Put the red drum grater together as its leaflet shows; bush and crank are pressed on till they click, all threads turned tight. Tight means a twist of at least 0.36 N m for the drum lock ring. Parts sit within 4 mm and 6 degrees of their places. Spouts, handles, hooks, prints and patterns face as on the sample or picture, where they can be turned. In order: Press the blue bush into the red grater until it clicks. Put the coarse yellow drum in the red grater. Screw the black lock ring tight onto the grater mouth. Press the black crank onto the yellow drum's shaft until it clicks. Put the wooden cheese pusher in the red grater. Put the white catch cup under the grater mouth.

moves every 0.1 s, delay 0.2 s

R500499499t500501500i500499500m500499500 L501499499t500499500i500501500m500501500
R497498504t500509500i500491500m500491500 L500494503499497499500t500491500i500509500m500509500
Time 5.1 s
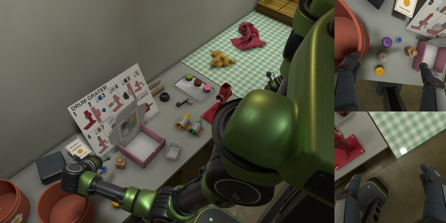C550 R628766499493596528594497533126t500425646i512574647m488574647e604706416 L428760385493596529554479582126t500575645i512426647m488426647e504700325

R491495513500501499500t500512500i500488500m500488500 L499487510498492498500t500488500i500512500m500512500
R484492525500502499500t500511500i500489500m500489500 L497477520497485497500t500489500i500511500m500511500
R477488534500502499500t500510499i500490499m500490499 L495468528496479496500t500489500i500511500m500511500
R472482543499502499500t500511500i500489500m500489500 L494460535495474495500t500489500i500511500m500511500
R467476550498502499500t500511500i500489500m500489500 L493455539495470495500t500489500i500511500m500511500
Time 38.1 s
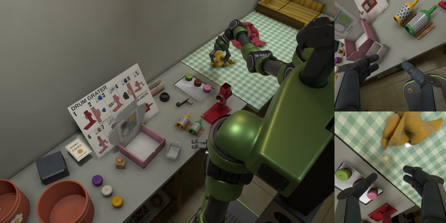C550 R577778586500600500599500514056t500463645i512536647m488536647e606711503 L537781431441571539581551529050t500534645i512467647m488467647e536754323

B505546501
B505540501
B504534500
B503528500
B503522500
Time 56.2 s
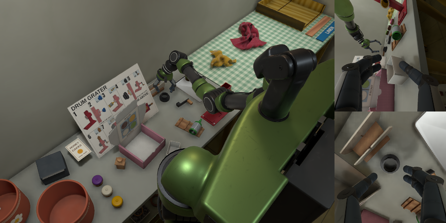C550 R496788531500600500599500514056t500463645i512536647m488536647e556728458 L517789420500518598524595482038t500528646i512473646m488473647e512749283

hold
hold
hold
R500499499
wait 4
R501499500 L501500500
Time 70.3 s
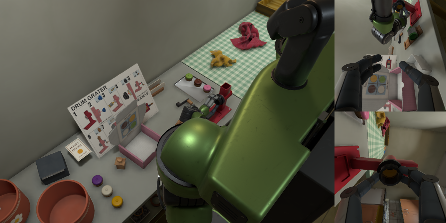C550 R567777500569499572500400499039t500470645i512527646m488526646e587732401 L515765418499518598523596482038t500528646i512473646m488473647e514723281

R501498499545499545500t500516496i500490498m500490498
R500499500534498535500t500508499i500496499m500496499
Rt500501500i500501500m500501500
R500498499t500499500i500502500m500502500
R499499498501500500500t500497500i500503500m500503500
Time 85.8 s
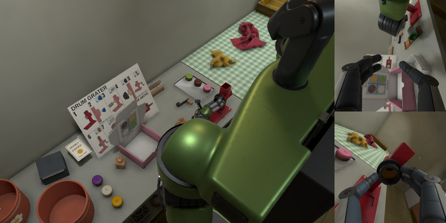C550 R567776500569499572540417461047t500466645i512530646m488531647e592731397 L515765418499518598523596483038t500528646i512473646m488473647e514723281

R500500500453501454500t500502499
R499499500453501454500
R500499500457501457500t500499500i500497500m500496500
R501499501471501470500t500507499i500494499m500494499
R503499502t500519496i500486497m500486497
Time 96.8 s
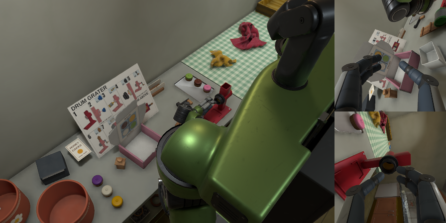C550 R557773492576512563516401499024t500479646i512521646m488520647e583731404 L495763413466515593551586505038t500528646i512473646m488473647e521721278

R474496522499525528500t500501500i500498500m500499500 L441495487509468478500
R475497525499526529500t500499500 L441495487509468477500
R476498527500526529500t500497501 L440495486509468477500
R476499528500526529500 L439494486509468478500
R477500529500526529500 L439495485509468478500
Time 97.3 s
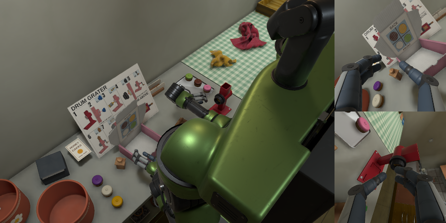C550 R544772499582548531554417486018t500482645i512518646m488517646e569727420 L466761407431524568566560546038t500528646i512473646m488473647e530723285

R477501529499526529500 L438495485510468478500
R478502529500526529500 L437495484510468477500
R479503528500526528500 L436495483510468477500
R480505527500526528500 L436495482510468477500
R481508526500526528500 L435496482510469477500
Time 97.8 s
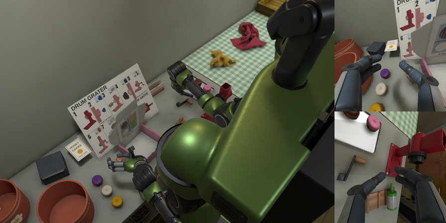C550 R535773510564577504573441464020t500481646i512518646m488518646e564722432 L442760401417540539553533578038t500528646i512473646m488473647e531727296

R484512522500524527500 L434496481511469477500
R488517518500522525500 L434495481511469477500
R492521512500519522500 L433494480511468477500
R495525508500517518500 L433494479511469477500
R498526503500513513500 L433494478511469477500
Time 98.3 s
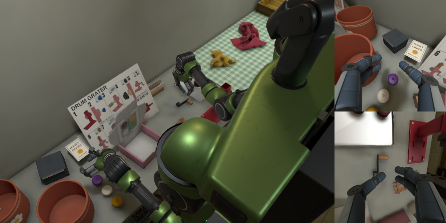C550 R526778520527595486572470437020t500481646i512518646m488518646e566719441 L414759392424565510519506598038t500528646i512473646m488473647e519731314

R500525501500507508500 L434495478511469477500
R500519499 L434494478511469477500
L434494477510469477500
L434493477511469477500
L436493476511469477500
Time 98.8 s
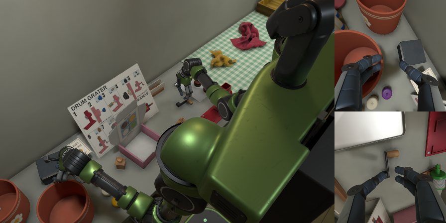C550 R524789522506598482564482425020t500481646i512518646m488518646e569719442 L386758383450587493472491596038t500528646i512473646m488473647e493729330

L440493477510471479500
L446493479509474480500
L453493482508477483500
L461494484508480486500
L473495488506485490500
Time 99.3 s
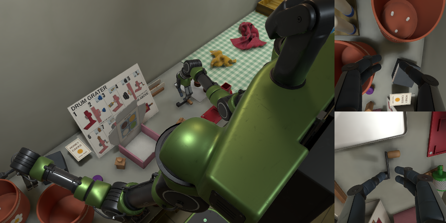C550 R524790522506598482564483425020t500481646i512518646m488518646e569720441 L360756373485599493432495573038t500528646i512473646m488473647e461715337

L486497493
hold
L501499499500499500500
hold
hold
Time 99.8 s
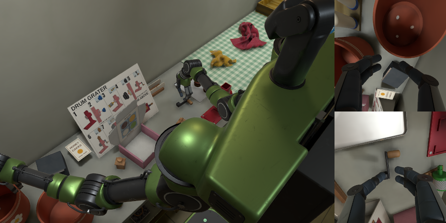C550 R524790522506598482564483426020t500481646i512518646m488518646e569720441 L349755369500600500418500557038t500528646i512473646m488473647e447703337

hold
hold
hold
R502500500 L502498500
hold
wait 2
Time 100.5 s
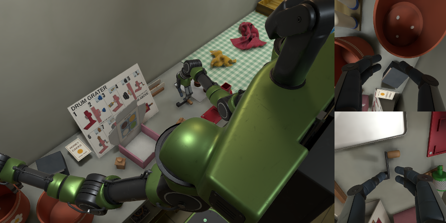C550 R524790522506598482564483426020t500481646i512518646m488518646e569720441 L349754369500600500418500557038t500528646i512473646m488473647e447703337

hold
R501507499
R501515499
R501523499
R501525500500499500500t500503500i500497500m500497500
R500522500t500505498i500497499m500496499
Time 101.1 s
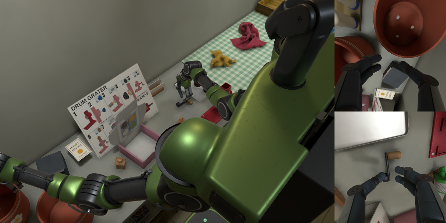C550 R524793522506598482564483426020t500481646i512518646m488518646e569719442 L349754369500600500418500557038t500528646i512473646m488473647e447703337

R501517500t500502500i500498500m500498500
R501510499t500506498i500496499m500496499
Rt500511496i500492497m500492497
Rt500501500i500499500m500499500
Rt500495502i500502501m500503501
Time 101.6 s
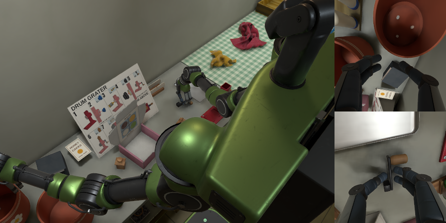C550 R524801522507598482565482426011t500486644i512514646m488514646e568718444 L349754369500600500418500557038t500528646i512473646m488473647e447703337

Rt500493503i500504502
Ri500502501
Rt500504501i500497501m500496501
Rt500505500i500496500m500496500
Rt500506499i500495500m500495500
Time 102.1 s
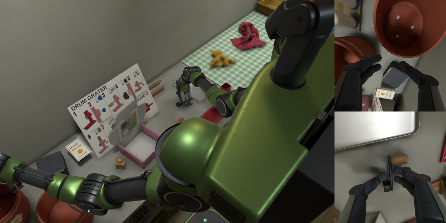C550 R524802522506598482565483426013t500484646i512515647m488515647e568718444 L349754369500600500418501557038t500528646i512473646m488473647e447703337

Rt500506500i500495500m500494500
Rt500506500i500495500
Rt500505497i500496498m500496498
Rt500516491i500487494m500487494
Rt500526483i500479488m500479488
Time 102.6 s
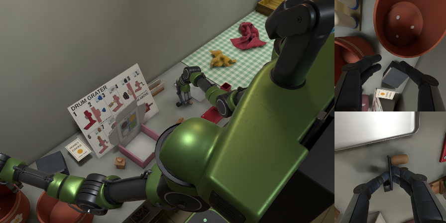C550 R524801522506598482565483426003t500490647i512510647m488510648e568718444 L349754369500600500418500557038t500528646i512473646m488473647e447703337

Rt500528481i500477487m500477487
Rt500528482m500477487
Rt500527483i500477488
hold
hold
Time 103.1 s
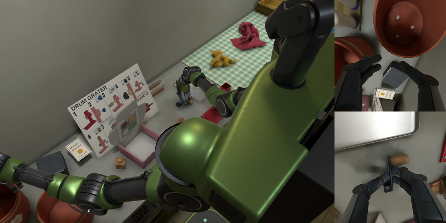C550 R524802522506598482565483426000t500492644i512509646m488509646e568718444 L349754369500600500418500557038t500528646i512473646m488473647e447703337

R501489499
R501479500501499500500
R504468501504495501500
R508463502508490501500
R516462505512485501500
R524465508515481501500
R534468512519477501500
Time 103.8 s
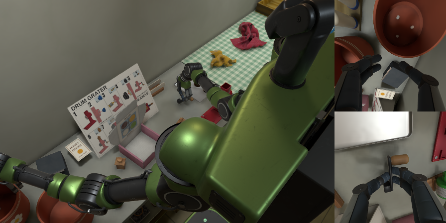C550 R525791523507599489570487430000t500492644i512509646m488509646e571722438 L349754369500600500418501557038t500528646i512473646m488473647e447703337

R541470516521475502500
R547472518523473502500
R550473519524472502500
R551475519525472501500
R550476518525473501500
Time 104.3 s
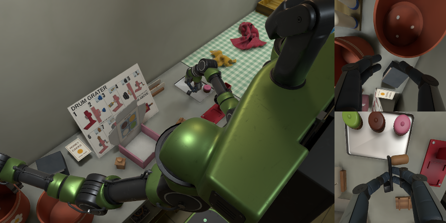C550 R540778530502598519590506457000t500492644i512509646m488509646e581727428 L349754369500600500418501557038t500528646i512473646m488473647e447703337

R546478516523476501500
R542480515521478501500
R536482512518481501500
R531486510515484500500
R520490506509490500500
